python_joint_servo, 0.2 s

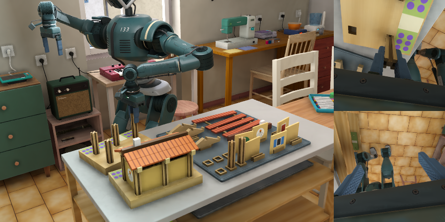R joints 129 57 -103 120 -62 97 -118, 350 -225 355, 0 0 -100, 0 -100 0, 110. L joints 65 78 -79 126 -102 83 42, 339 317 121, 0 0 -100, -12 -99 0, 19. Torso joints 409. Base. Camera 1275 1344 718, -69 -62 -38, -65 76 -4
right.servo_j([2.253, 0.997, -1.800, 2.093, -1.082, 1.694, -2.057])
right.gripper.move(0.110)
left.servo_j([1.134, 1.357, -1.373, 2.207, -1.783, 1.440, 0.738])
left.gripper.move(0.019)
torso.move(0.409)
base.move(0.000, 0.000, 0.000)

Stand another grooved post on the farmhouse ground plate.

right.servo_j([2.253, 0.995, -1.800, 2.092, -1.082, 1.694, -2.057])
left.servo_j([1.115, 1.353, -1.384, 2.198, -1.804, 1.418, 0.737])
left.gripper.move(0.000)
